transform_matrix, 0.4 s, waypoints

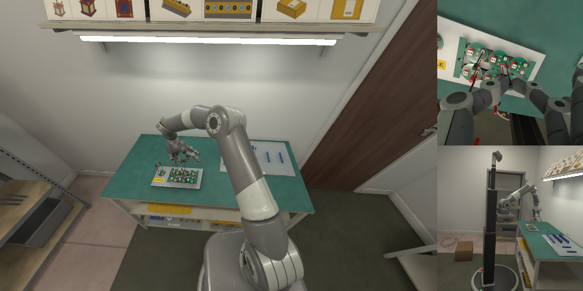R 624 300 168, 1 -11 -99, 10 -99 11, 0, tips 0 -13 175, 30 102 174, 0 11 177, -30 95 176. Base. Head -7 46. Camera 21 147 897, 69 -9 -72, -12 -99 0
matrix: 0.994 0.105 0.010 0.624 0.105 -0.988 -0.112 0.300 -0.002 0.113 -0.994 0.168; gripper: 0.000; thumb: 0.000 -0.013 0.175; index: 0.030 0.102 0.174; middle: 0.000 0.011 0.177; ring: -0.030 0.095 0.176
base: 0.000 0.000 0.000
head: -0.123 0.799

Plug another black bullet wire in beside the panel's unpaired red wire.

matrix: 0.994 0.107 0.012 0.626 0.108 -0.988 -0.107 0.300 0.000 0.108 -0.994 0.166; thumb: 0.000 -0.004 0.171; index: 0.030 0.108 0.170; middle: 0.000 -0.004 0.170
base: 0.000 0.000 0.001
